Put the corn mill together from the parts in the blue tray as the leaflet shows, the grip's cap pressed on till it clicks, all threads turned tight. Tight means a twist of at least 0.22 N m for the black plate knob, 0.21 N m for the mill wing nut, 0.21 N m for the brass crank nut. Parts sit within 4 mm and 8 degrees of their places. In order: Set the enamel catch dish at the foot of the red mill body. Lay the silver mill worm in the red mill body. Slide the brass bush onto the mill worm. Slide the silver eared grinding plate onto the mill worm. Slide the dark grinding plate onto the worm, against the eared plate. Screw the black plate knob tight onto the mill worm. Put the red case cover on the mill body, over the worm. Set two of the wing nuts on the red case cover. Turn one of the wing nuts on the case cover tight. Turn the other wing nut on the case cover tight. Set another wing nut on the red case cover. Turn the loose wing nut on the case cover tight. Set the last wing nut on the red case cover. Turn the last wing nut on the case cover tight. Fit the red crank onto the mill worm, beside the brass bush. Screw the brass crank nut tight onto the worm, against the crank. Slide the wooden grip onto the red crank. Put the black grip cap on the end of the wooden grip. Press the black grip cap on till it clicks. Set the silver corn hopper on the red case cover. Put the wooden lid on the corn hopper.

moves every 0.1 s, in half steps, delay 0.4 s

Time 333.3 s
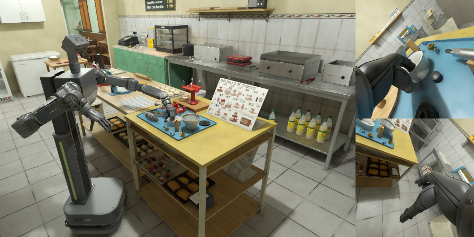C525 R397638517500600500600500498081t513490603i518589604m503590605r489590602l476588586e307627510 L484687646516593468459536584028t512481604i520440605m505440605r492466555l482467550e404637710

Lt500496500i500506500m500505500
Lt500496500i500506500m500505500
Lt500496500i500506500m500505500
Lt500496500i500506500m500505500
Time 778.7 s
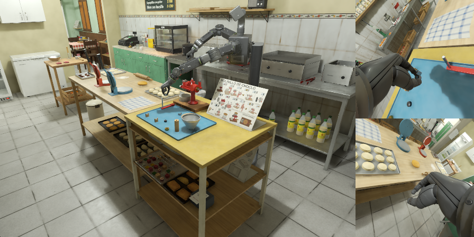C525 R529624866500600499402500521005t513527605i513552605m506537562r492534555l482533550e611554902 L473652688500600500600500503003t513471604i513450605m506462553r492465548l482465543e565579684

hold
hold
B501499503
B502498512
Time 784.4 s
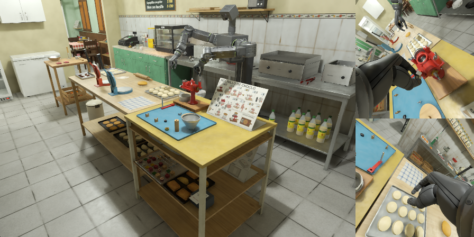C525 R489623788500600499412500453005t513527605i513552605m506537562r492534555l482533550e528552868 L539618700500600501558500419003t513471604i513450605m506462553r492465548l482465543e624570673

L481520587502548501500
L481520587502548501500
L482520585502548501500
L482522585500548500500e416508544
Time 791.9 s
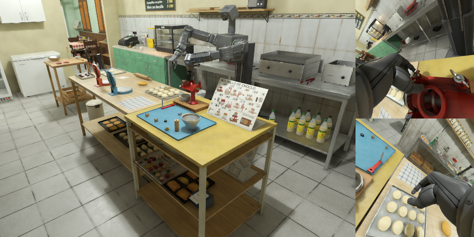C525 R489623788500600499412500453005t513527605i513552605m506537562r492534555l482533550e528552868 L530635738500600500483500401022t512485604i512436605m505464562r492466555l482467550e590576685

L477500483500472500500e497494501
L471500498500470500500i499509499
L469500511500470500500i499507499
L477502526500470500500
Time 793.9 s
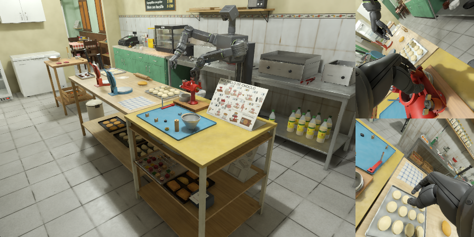C525 R489623788500600499412500453005t513527605i513552605m506537562r492534555l482533550e528553868 L536635735500600500559500419026t512485604i515430606m505464562r492466555l482467550e608569676

L485500538498470499500i498495501
L501500543498472499500i498493501
L517500544498472499500i498492501
L531498536499472502500i499492501e497496501
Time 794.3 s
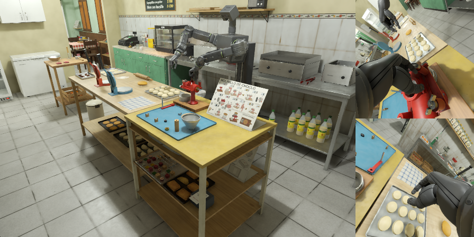C525 R489623788500600499412500453005t513527605i513552605m506537562r492534555l482533550e528553868 L532635733500600501571501430019t513485604i514444604m505464562r492466555l482467550e606568677

L541498526499472502500
L543498511499472502500
L540498500500472500500
L533500485500472500500i502504500
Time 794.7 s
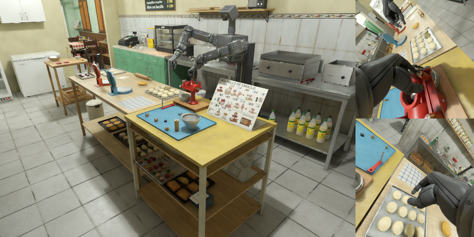C525 R488623787500600499412500453005t513527605i513552605m506537562r492534555l482533550e528553868 L530636739501600500582500442021t513485604i512438605m505464562r492466555l482467550e602566679

L522500476500472500500i502507499
L506500471500472500500i502510499
L493500470498472499500i500511499
L478502474498470499500i499509499
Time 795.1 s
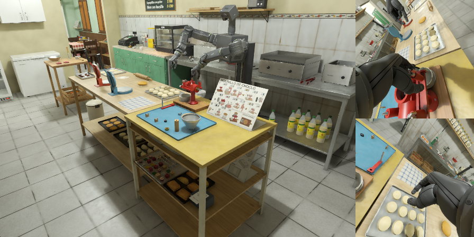C525 R489623788500600499412500453005t513527605i513552605m506537562r492534555l482533550e528552868 L536635742500600500590500457026t513485604i511429606m505464562r492466555l482467550e604567678

L469502485498470499500
L465504499498470499500i498501500
L464504513498470499500i498497501
L473502528498470499500i498493501e445502524
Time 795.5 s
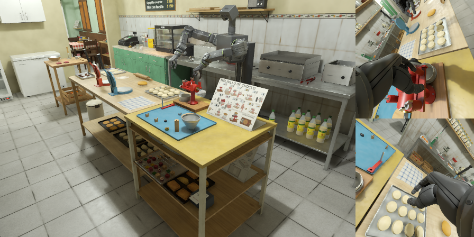C525 R489623788500600499412500453005t513527605i513552605m506537562r492534555l482533550e528552868 L538635738500600501596501471023t513485604i514436605m505464562r492466555l482467550e608569676

L483500539500470500500i498491501e441500529
L498500544499472502500i499491501
L513498546499472502500i500494501
L527498540497472501500i500496500
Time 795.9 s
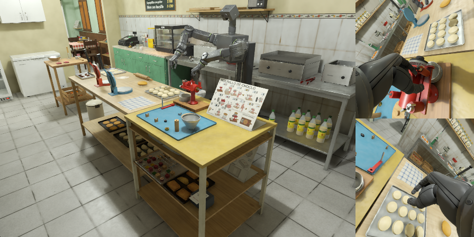C525 R489623787500600499412500453005t513527605i513552605m506537562r492534555l482533550e528552868 L533636738500600500599500490018t513485604i513445604m505464562r492466555l482467550e600570679

L534498529498472499500i501499500
L536500514498472499500i502502500e480498513
L536500499500472500500i502506500e487480509
L528500485500472500500i502508500e493470507
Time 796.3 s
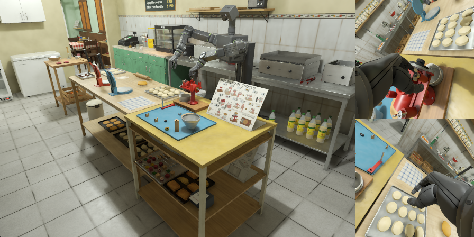C525 R488623787500600499412500453005t513527605i513552605m506537562r492534555l482533550e528552868 L532636743500600500600500505023t513485604i511434605m505464562r492466555l482467550e594570682

L519498477498474499500i501510500e496466507
L512490477498480499500i499511499e498464506
L505478482t500499500i498503499e500462507
L485474486t500493500i498503500e497468508
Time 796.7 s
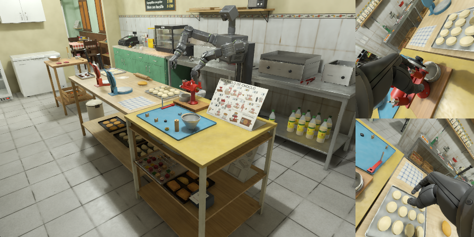C525 R488623788500600499412500453005t513527605i513552605m506537562r492534555l482533550e528552868 L537636746499600501597501523026t513485604i513429606m505464562r492466555l482467550e590568685

L464478489t500489500i499506500e491478511
L446486492t500497500i499502501
L442492494t500495499i500503500l501500500
L456496498t501490497i501509497m500500497r500500498l501500498
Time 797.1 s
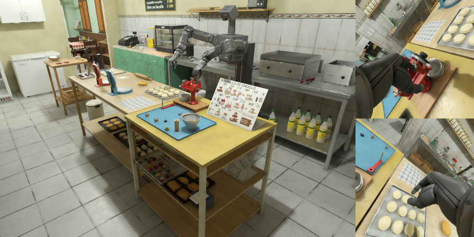C525 R489623788500600499412500453005t513527605i513552605m506537562r492534555l482533550e528552868 L539634744499600500595501532021t513485604i514439605m505464562r492466555l482467550e591564685

Lt501485496i502514496
L496498500t500502501i499498501m500500501r500500501l500500501
Lt500506502
Lt500501501i500499501m500500501r500500501l500500501
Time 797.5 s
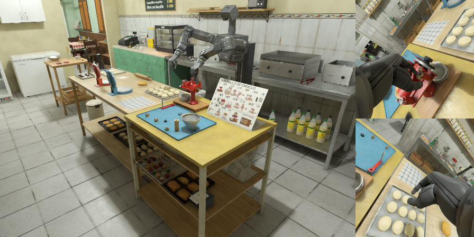C525 R489623788500600499412500453005t513527605i513552605m506537562r492534555l482533550e528553868 L531632742500600500595500533011t513478604i513444605m505464562r492466555l482467550e589561687

Lt500501500i500499500m500500501r500500501
L500502500t500494499i501506499m500500499r500500499
L502506501t499500500i499499500m500500501r500500501
L502512501500502500500t500495499i500504499m500500499r500500499
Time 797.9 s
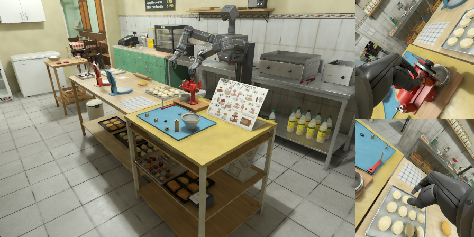C525 R489623788500600499412500453005t513527605i513552605m506537562r492534555l482533550e528552868 L528631741500600500594500533004t513473604i513449605m505464562r492466555l482467550e588561688

L503516502t499504501i499496501m500500501r500500501l500500501
L503516502500512500500t500504501
L503514502500530500500
L502508501500548500500t500503501e525498483
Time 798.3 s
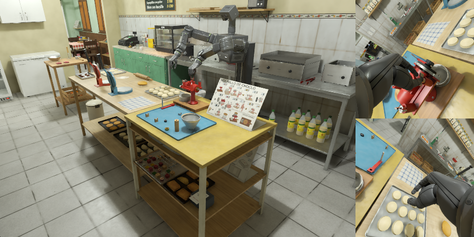C525 R489623788500600499412500453005t513527605i513552605m506537562r492534555l482533550e528552868 L528632741500600500595500533000t513470603i513451604m505464562r492466555l482467550e588562688

L503500499500560500500t500501500e534490479
L503498499500564500500
L504498500500566500500t499499500
L502498501500566500500
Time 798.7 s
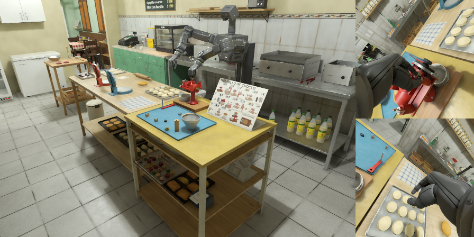C525 R489623788500600499412500453005t513527605i513552605m506537562r492534555l482533550e528552868 L528635742500600500596500526005t513473604i513447605m505464562r492466556l482467550e588563687

L502500501502566501500t499497499i501504499r500500499l500500499
L502498501502566501500t500491497i502510497m500500498r500500498l500500498e518500490
L503498499502566501500i502510497m500500497r500500497e511510493
L502498501500566500500i502510497l501500498
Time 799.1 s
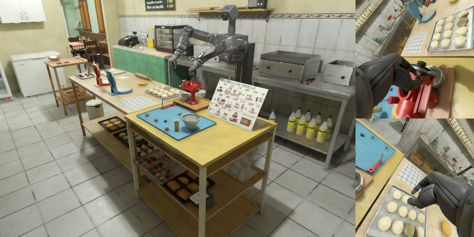C525 R489623788500600499412500453005t513527605i513552605m506537562r492534555l482533550e528552868 L528635741500600499600500491006t514474604i513447605m505463563r492466556l482467550e594562684

L502498501500566500500t499493498i501510497m500500497r500500498l501499498
L502498501502566501500m500500497r500500498
L502498501502566501500t498496499i501507498r500500498l500500498
L503498502502568501500m500500497r500500498l500500498
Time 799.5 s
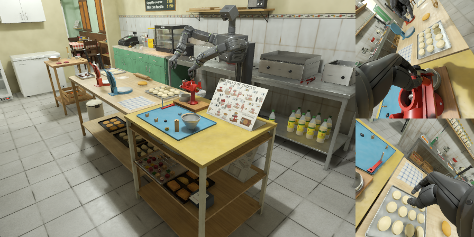C525 R489623788500600499412500453005t513527605i513552605m506537562r492534555l482533550e528552868 L528635741501600500589499454003t514471603i513448605m505463561r492466554l482467549e597561682

L503498502502568501500
L505498503502568501500t496494498i501509497r500499498l500499498
L505498503502568501500t496493498i502510497m500499498
L505498503502568501500r500499498
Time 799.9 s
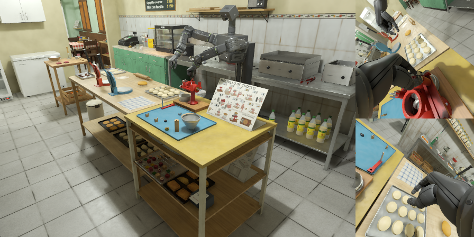C525 R489623788500600499412500453005t513527605i513552605m506537562r492534555l482533550e528552868 L528635741501600499563499422003t517471604i513448605m505463557r492466551l482466546e597565681

L505498503500568500500t495494498m500499498l500500499e462520523
L505498503500562500500i501509498
L508498503500548500500t493496499i501508498r500499499
L508498503500536500500
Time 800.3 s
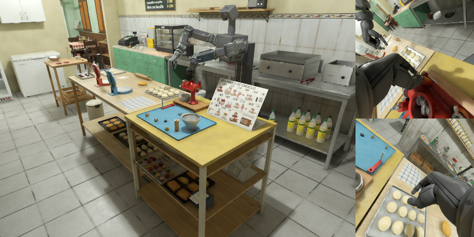C525 R488623788500600499412500453005t513527605i513552605m506537562r492534555l482533550e528552868 L528635741500600500529500404003t519470603i513448605m506463555r492466549l482465544e593572683

L509498501499528502500t492498499i501506498m500501501r499499500
L504498500500490500500m500501502r499500501l500500501
hold
Lt492497500r500500501
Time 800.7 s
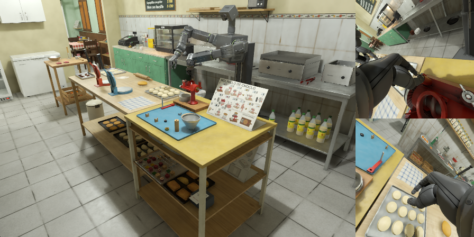C525 R488623788500600499412500453005t513527605i513552605m506537562r492534555l482533550e528552868 L528635741500600500500500400003t521470603i513448606m506462553r492465548l482465543e589573685

hold
L504498500
L504498500499506502500t493495499i501507498
L504498500499514502500t493497499i501506499
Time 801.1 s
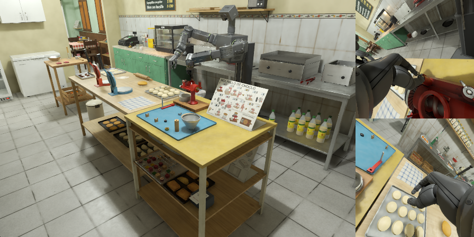C525 R489623788500600499412500453005t513527605i513552605m506537562r492534555l482533550e528552868 L528635742500600501498501400003t521471603i513448605m506463555r491465549l482465544e589574685

L506498502500522500500t493498499i501504499m500500501r500500501l501501501
L505498503498524499500t493500500m500500502r500501502
L505498503498526499500t492500500i501504499m500500503l501501502
L506498502500526500500t491501500i500503499r500501502e479502515
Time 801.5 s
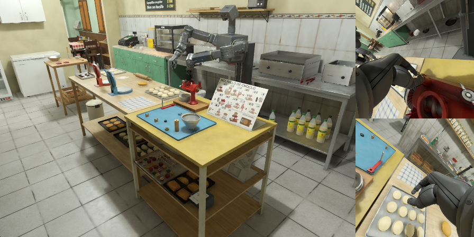C525 R489623788500600499412500453005t513527605i513552605m506537562r492534555l482533550e528552868 L528635741500600501499501400003t520471604i513448605m506463555r491465549l482465544e589574685

L506498502500524500500m500500502r500500502l500500502
Lm500500502r500500502
hold
L507498500t490499500i501506499
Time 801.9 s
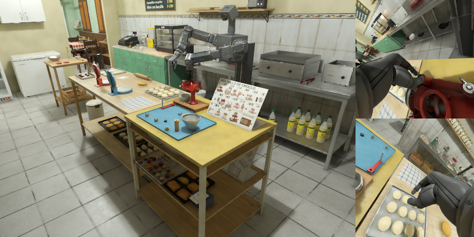C525 R488623788500600499412500453005t513527605i513552605m506537562r492534555l482533550e528552868 L527635742500600501486501401003t522470604i513448605m506463557r491466551l482467546e586575687

Lt490497499i501508498m500500499r500500499l500500499
Lt491496499i502510497m500500497r500500498l500500498
Lt492498500i501507498
Lt492499500m500500499
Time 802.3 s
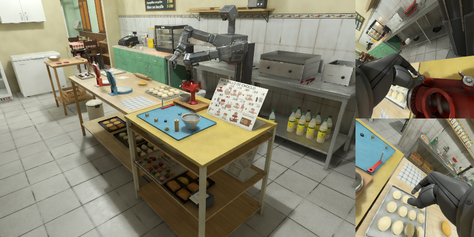C525 R488623788500600499412500453005t513527605i513552605m506537562r492534555l482533550e528552868 L527635742500600501478501402003t523470603i513446606m506463559r492466553l482467548e585575688

Lt492500500i501505499l501500500
Lm500500502r500500501l501500501
Lt492501500
Li501505499m499500502r500500502l500500502
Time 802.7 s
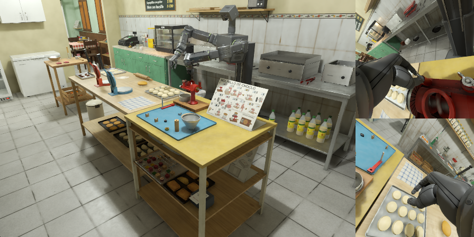C525 R489623788500600499412500453005t513527605i513552605m506537562r492534555l482533550e528552868 L528635742500600501478501402003t522470604i513446606m506463557r492466551l482467546e585575688

hold
Lt491501501i501504499m500500502
Lr500500501
Ll500500501
hold
Lt491497499i501508498
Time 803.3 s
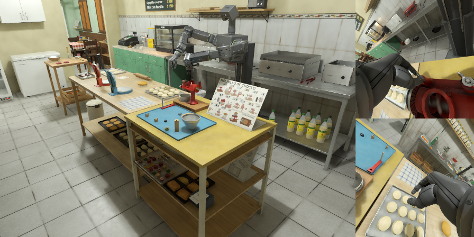C525 R489623788500600499412500453005t513527605i513552605m506537562r492534555l482533550e528552868 L528635742500600501478501402003t521471604i513446606m505463559r492466553l482467548e585575688

Lt493493497i502512496m500500498r500500498l500500499
Lt493491497i502514496m500500497l501500498
Lt493490497i503516495r500500498
Lt494486494i504520492m500500497r500500498l501499498
Lt494487495r500500498l500500498
Lt493490496i503518493m500500497r500500498l500500498
Li502517494r500500498l500500498
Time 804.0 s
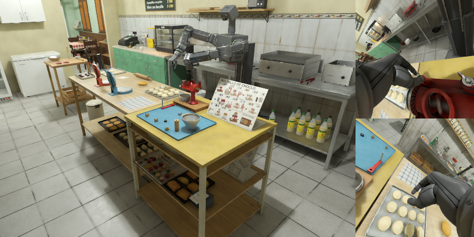C525 R489623788500600499412500453005t513527605i513552605m506537562r492534555l482533550e528552868 L528635742500600501478501402002t521469603i513446606m506463559r492466552l482467548e585575688

Lt492491497m500500498r500499498
Li503516495m500499498r500499498l500499498
Lt494492498m500500499
L503498499500498500500t494496499i502512496m500500501r500500501l500500501
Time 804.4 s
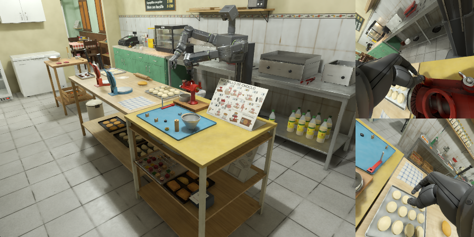C525 R489623788500600499412500453005t513527605i513552605m506537562r492534555l482533550e528552868 L528635742500600501478501402000t522467603i513447606m506463555r492466550l482466545e585575688

L503498499499494502500t493502500i501505498m500501504r500500503l501502503
L503498499500486500500t492507501i500501499m499501507r500502505l500501504
L504498498500478500500t491507501i500500499r500501506
L501496498500468500500t490507502l500500502
L501496498500462500500t488507501i500501500m500500502e524488484
